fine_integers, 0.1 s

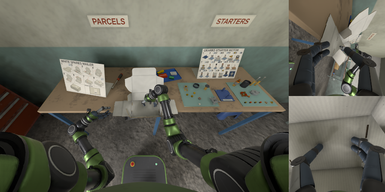R 556 -45 870, 11 -1 -99, 4 -100 1, 72, tips 0 -45 146, 12 44 147, -12 44 146. L 472 285 921, 62 -70 -35, 20 -29 94, 36, tips 0 27 146, 12 -26 147, -12 -26 147. Base. Head 0 53. Camera 104 1 1590, 61 0 -79, 0 -100 0
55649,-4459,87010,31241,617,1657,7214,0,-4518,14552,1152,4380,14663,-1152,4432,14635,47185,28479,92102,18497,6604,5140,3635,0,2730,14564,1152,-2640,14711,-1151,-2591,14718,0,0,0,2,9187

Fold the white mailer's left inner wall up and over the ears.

55605,-4548,85876,31348,621,1653,5711,0,-4401,14539,1152,4346,14694,-1151,3976,14795,46950,29984,88059,17348,6971,5470,3624,0,2717,14566,1151,-2716,14708,-1152,-2649,14719,-4,-2,-1,2,9189
